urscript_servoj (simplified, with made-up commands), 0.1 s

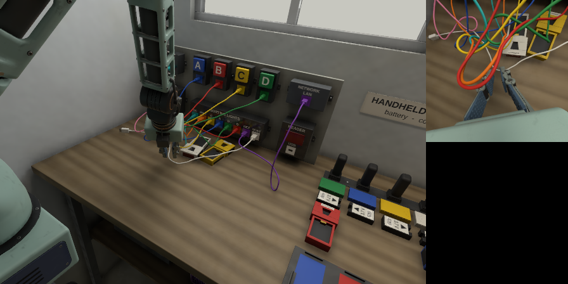R joints 30 36 28 131 -26 -8 -15, 499 49 857, 42 27 -87, 53 -85 0, 19. Torso joints 365. Base. Camera -11 -394 1307, 75 42 -52, 53 -84 8
servoj([0.5156, 0.6279, 0.4912, 2.2949, -0.4531, -0.1391, -0.2611])
rq_move(219)
set_torso([0.365])
set_base([0.000, 0.000, 0.0000])

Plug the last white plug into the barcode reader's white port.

servoj([0.4879, 0.6907, 0.5176, 2.1750, -0.4849, 0.0042, -0.2811])
set_base([0.000, 0.000, 0.0005])
